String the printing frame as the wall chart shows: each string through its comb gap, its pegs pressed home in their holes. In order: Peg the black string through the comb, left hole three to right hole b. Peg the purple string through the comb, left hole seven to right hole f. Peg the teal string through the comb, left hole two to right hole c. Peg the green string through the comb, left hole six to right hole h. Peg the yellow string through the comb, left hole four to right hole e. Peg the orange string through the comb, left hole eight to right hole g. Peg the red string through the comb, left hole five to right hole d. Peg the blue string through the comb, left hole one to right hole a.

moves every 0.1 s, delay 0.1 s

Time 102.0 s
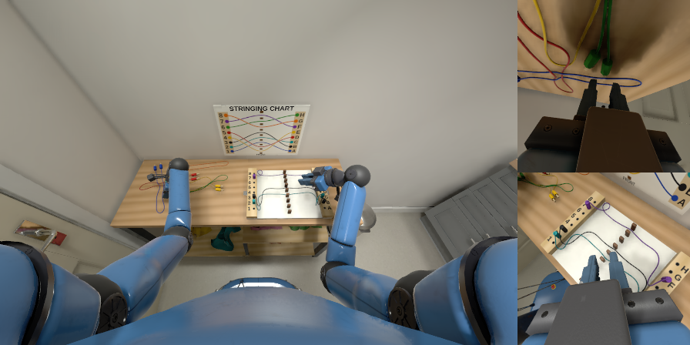C553 R546656357444571544562500579020e559653265 L382694361444582489518499402024e434643289

L501513500
L503507501
L506502501
L508500501
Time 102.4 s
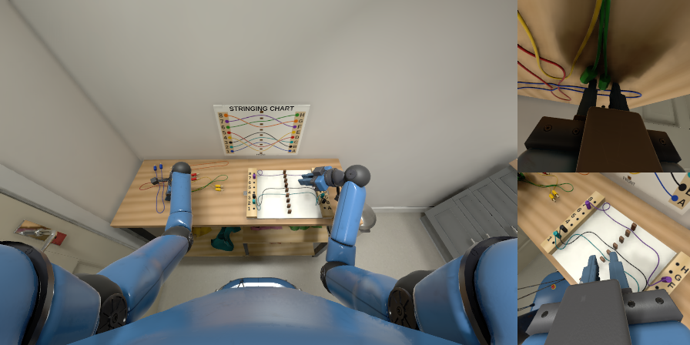C553 R547656358444571544562500579020e559653265 L384698361444582489518500402024e435643289

L509500502500499500500
L508500502
R500500500 L507500501500500500500
hold
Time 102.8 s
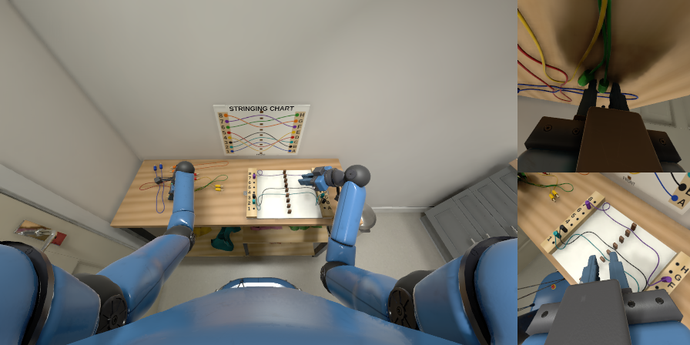C553 R546656358444571544562500579020e559653265 L387698362444582489519500402024e436643290

hold
hold
L500499500500500500476
hold
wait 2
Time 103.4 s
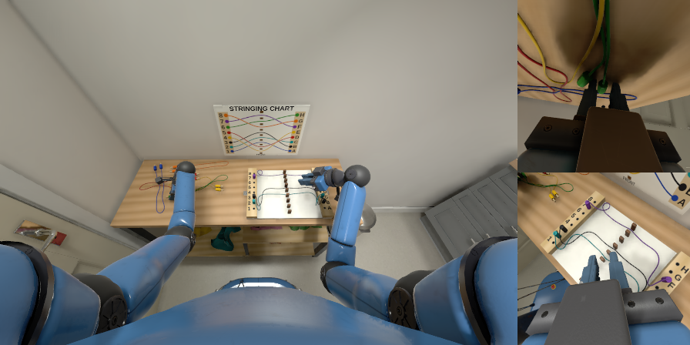C553 R546656358444571544562500579020e559653265 L387698362444582489519500402019e436643290

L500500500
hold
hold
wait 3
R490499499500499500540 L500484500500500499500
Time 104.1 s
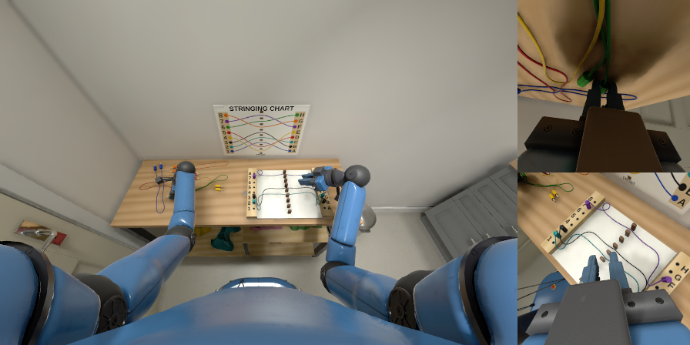C553 R546656358444571544562500579020e559653265 L387698362444582489519500402014e436643290

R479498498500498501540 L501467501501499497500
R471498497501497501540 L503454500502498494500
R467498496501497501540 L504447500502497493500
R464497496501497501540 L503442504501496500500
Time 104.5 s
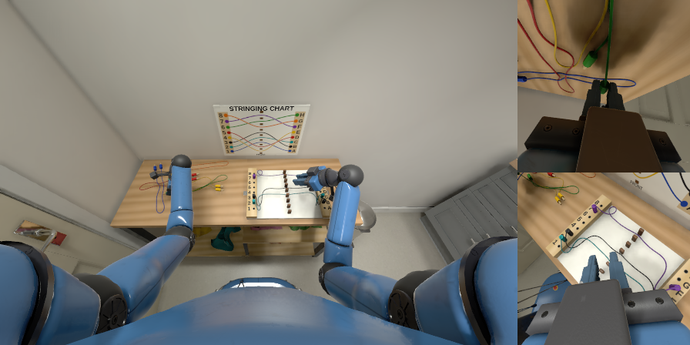C553 R537656357442570542559500581029e556654263 L388682362449586490520501402015e435642291

R462498496501497502540 L502441510502496506500
R462499496501497502540 L499451519509497497500
R463499496501497502533 L494462527517500485500
R462499496501497502500 L491463529521502480500
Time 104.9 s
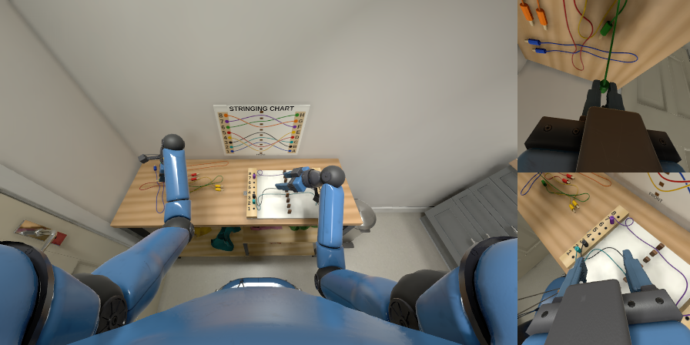C553 R520655355439568540555500583074e553654262 L388659368453588497525510404014e431637298

R461500496501496502500 L492460528523502479500
R462500495501496502500 L495454527524501479500
R463501496501497502500 L499448526524499479500
R463502496501497502500 L504445522522498477500
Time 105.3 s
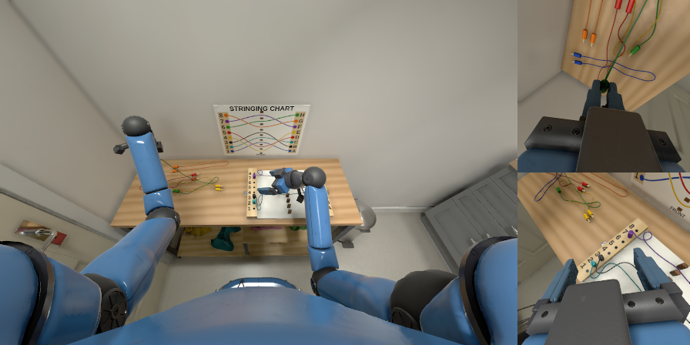C553 R501655354435566538550500586093e550654262 L386638382486593534532537413014e420630303

R463502496501497502500 L508446518520497476500
R463502496501497501500 L512447513517497474500
R462503496501496501500 L514446507515498472500
R462503496501497502500 L515446500512499471500
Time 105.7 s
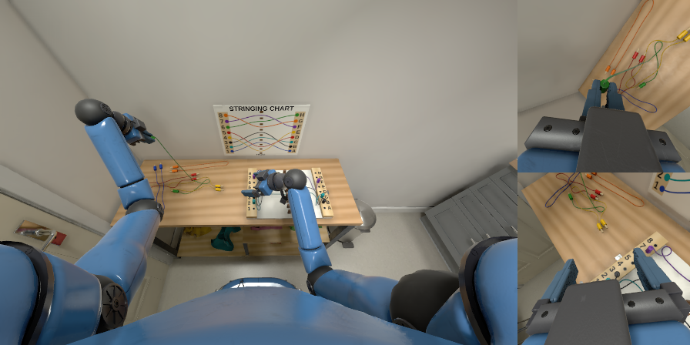C553 R486656352432564536547500588093e547654263 L390617387514582555549543424014e409623305

R463503496501497502500 L517447493510500470500
R464504496501497502500 L517456485507504470500
R463505496501497502500 L515466477504507470500
R463505496501497502500 L511479469503510470500
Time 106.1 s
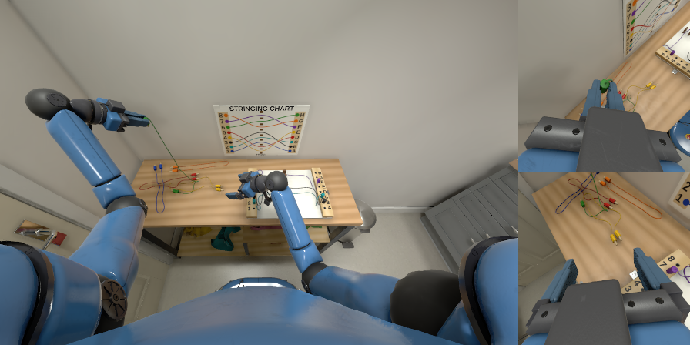C553 R469658351429562533542500591093e542653265 L397596383548561563562527427014e400619302

R463505496501496502500 L507489462503512471500
R463506496501496502500 L504487457502513472500
R464507496501497502500 L502477457502512475500
R467507496500498502500 L501459472500506486500
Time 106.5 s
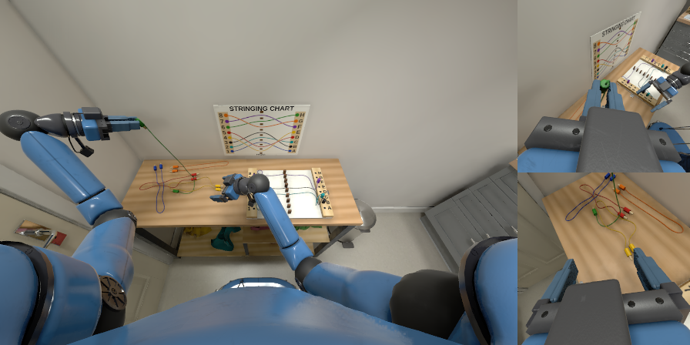C553 R452661349425559530537500593093e537651268 L400588366578532554556505417014e395624292

R470506496500498501500 L503444488498500497500
R475505497501498501500 L504437497498497502500
R481504498500498501500 L503436500499497501500
R490502499 L502436501501498498500
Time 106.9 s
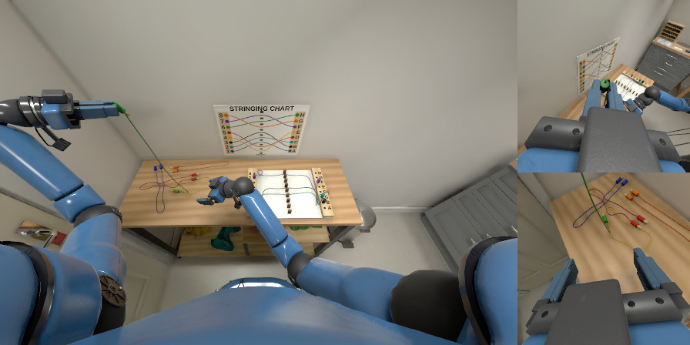C553 R439664348424558528534500594093e532649271 L401563360580528553556500417014e387609298

L500436500503498496500
L500441499503499496500
L501447499502499497500
L501455500502499498500
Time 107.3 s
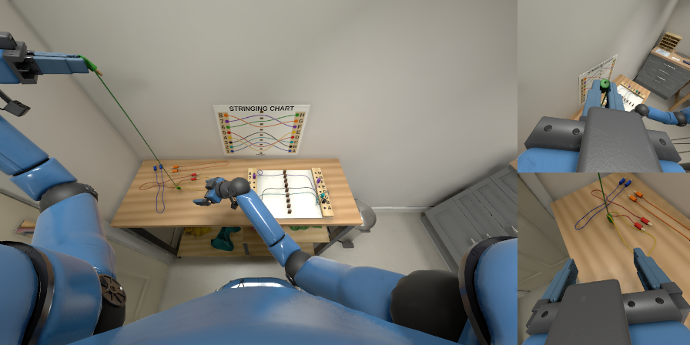C553 R438664348423558527534501594093e532649271 L401534360580523556557500418014e381591303

L501464499
L501479499501500499500
hold
L499500500500500499500
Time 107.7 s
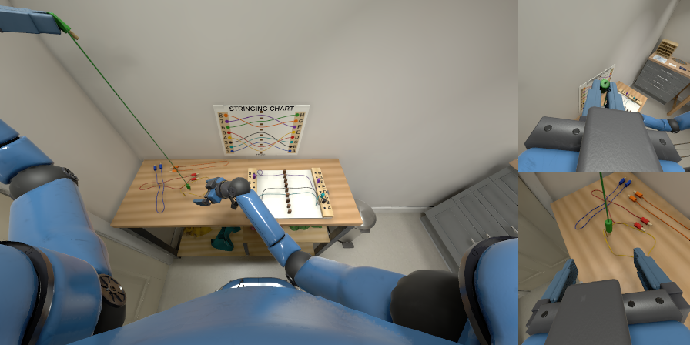C553 R438664348423558527534501594093e531649271 L401524360580521556558501418014e379584304

hold
L500500500
L501500500
hold
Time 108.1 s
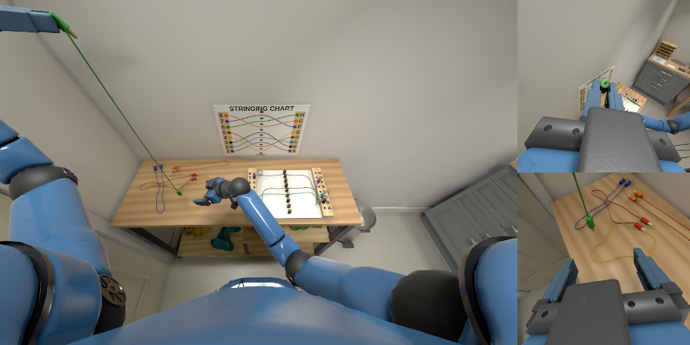C553 R438665348423558527534501594093e532649271 L401524360580521556558500418014e379584304

hold
hold
hold
hold
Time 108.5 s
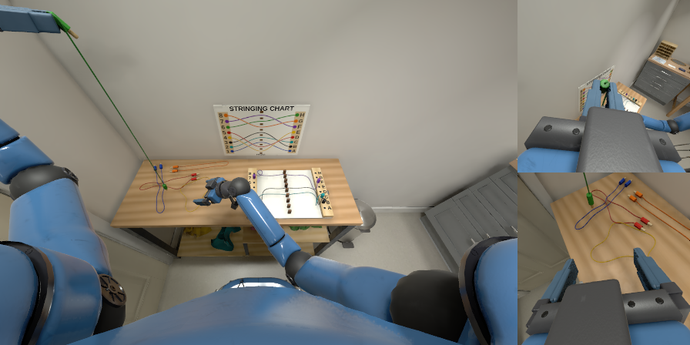C553 R438664348423558527534501594093e532649271 L401524360580521556558500418014e379584304

hold
hold
hold
hold
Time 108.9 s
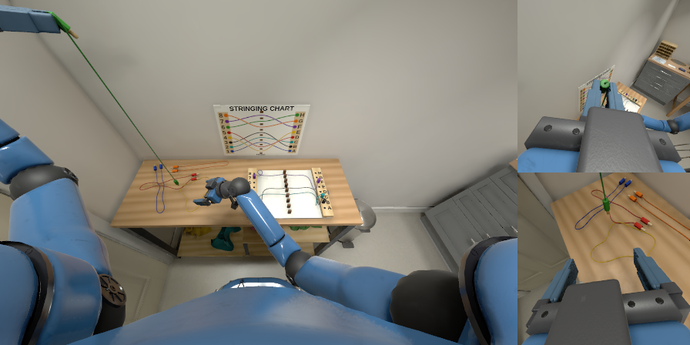C553 R438664348423558527534501594093e532649271 L401524360580521556558500418014e379584304

hold
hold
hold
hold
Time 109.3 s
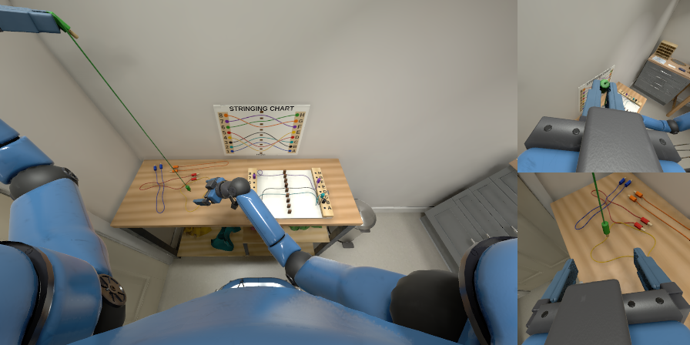C553 R438664348423558527534501594093e532649271 L401524360580521556558500418014e379584304

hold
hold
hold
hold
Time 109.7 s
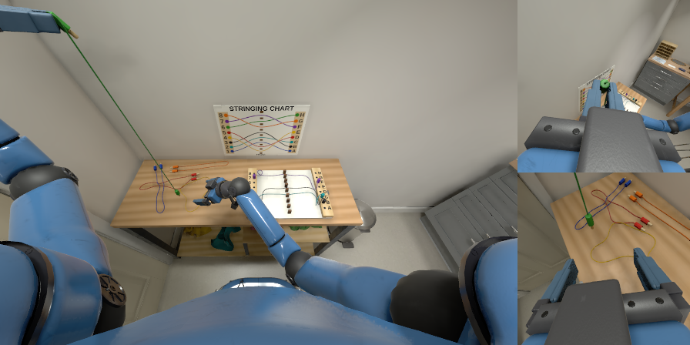C553 R438664348423558527534501594093e532649271 L401524360580521556558500418014e379584304

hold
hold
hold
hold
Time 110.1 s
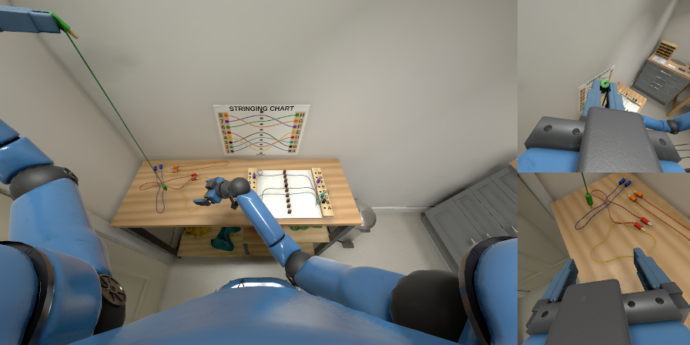C553 R438664348423558527534501594093e532649271 L401524360580521556558500418014e379584304

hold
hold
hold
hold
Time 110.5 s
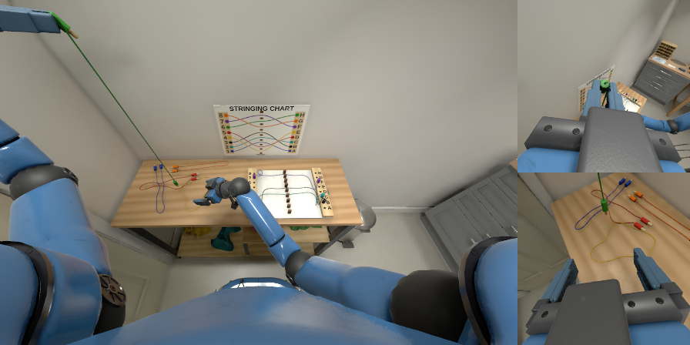C553 R438664348423558527534501594093e532649271 L401524360580521556558500418014e379584304

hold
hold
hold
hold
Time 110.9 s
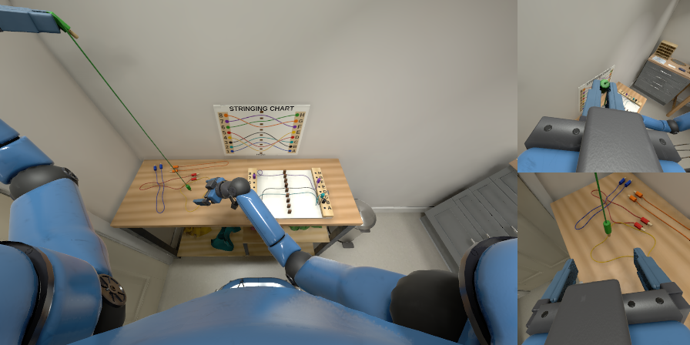C553 R438664348423558527534501594093e532649271 L401524360580521556558500418014e379584304

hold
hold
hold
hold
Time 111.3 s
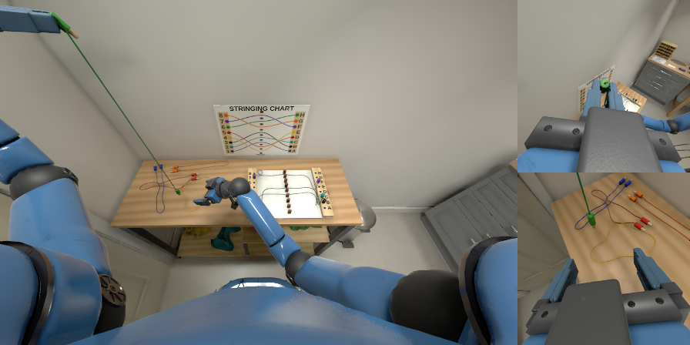C553 R438664348423558527534501594093e532649271 L401524360580521556558500418014e379584304

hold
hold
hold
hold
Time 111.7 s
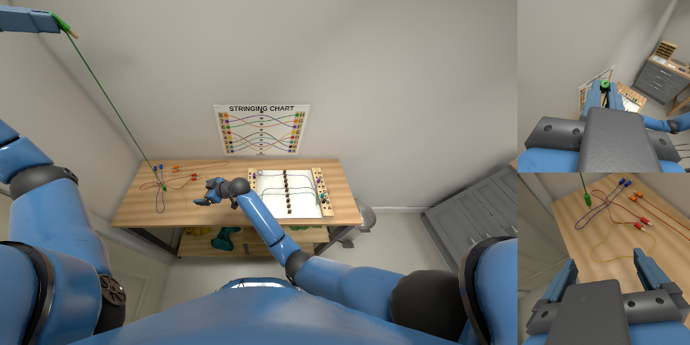C553 R438664348423558527534501594093e532649271 L401524360580521556558500418014e379584304

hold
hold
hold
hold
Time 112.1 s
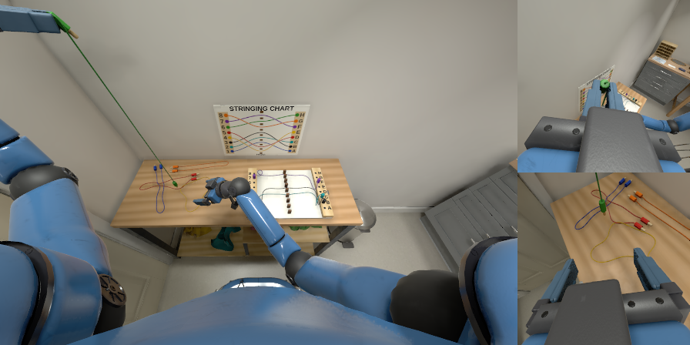C553 R438664348423558527534501594093e532649271 L401524360580521556558500418014e379584304

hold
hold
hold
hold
